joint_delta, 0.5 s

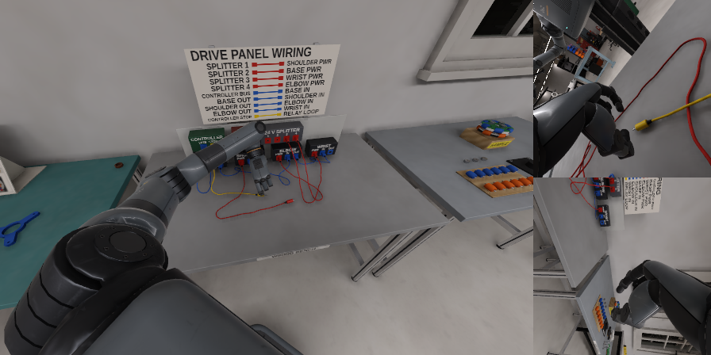R joints -31 74 28 138 45 -37 -16, 522 -392 283, 66 -41 -63, 64 75 19, 17, tips 16 23 123, 26 69 125, 6 44 75, -13 40 67. L joints 40 51 -29 72 103 -105 -122, 547 303 50, 12 -24 -96, 74 67 -7, 20, tips 18 -21 108, 26 -71 109, 6 -44 74, -13 -40 66. Torso joints 689. Base. Head 30 44. Camera 120 41 598, 62 36 -69, 50 -86 0

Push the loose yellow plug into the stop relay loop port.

R500500500500500500500501t500500500i500500500m500500500r500500500 L503496497490499497499495t500497500i500504500m500500500 B500500500 E499500
